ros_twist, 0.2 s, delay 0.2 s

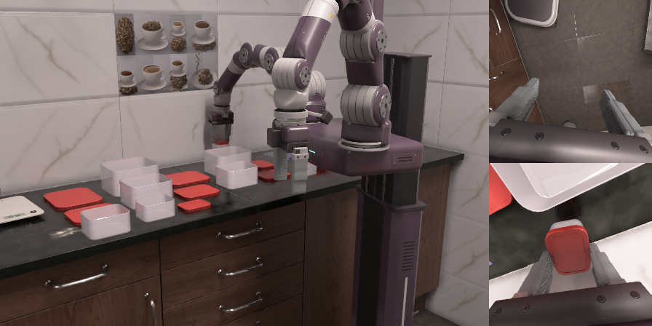R 205 -748 953, 2 -18 -98, 99 11 0, 56. L 335 365 1095, 0 0 -100, 0 100 0, 94. Base. Camera 737 1360 1411, -28 -93 -25, -96 29 0

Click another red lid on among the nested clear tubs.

right_twist: {linear: {x: -0.068, y: 0.060, z: 0.044}, angular: {x: 0.02, y: -0.01, z: -0.74}}
right_gripper: {position: 0.046}
left_twist: {linear: {x: 0.000, y: -0.003, z: 0.001}, angular: {x: 0.00, y: 0.00, z: 0.00}}
left_gripper: {position: 0.094}
cmd_vel: {linear: {x: 0.000, y: 0.000}, angular: {z: 0.00}}
